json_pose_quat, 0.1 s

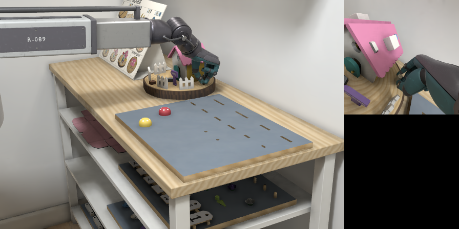R 789 21 50, 6 17 -98, 100 6 8, 1, tips 14 40 120, 24 63 123, 5 49 120, -8 29 65, -17 31 57. Base. Camera 16 -1266 505, 42 83 -36, 89 -46 -3
{"arm": {"position": [0.789, 0.021, 0.050], "rotation": [0.034, -0.680, -0.728, -0.084], "gripper": 0.001, "thumb": [0.014, 0.040, 0.120], "index": [0.024, 0.063, 0.123], "middle": [0.005, 0.049, 0.120], "ring": [-0.008, 0.029, 0.065], "little": [-0.017, 0.031, 0.057]}, "base": [0.000, 0.000, 0.000]}

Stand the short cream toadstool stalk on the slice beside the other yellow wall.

{"arm": {"position": [0.789, 0.021, 0.048], "rotation": [0.038, -0.677, -0.730, -0.084], "gripper": 0.000, "thumb": [0.018, 0.052, 0.115], "index": [0.022, 0.051, 0.120], "middle": [0.005, 0.045, 0.118], "ring": [-0.008, 0.029, 0.063], "little": [-0.016, 0.031, 0.058]}}
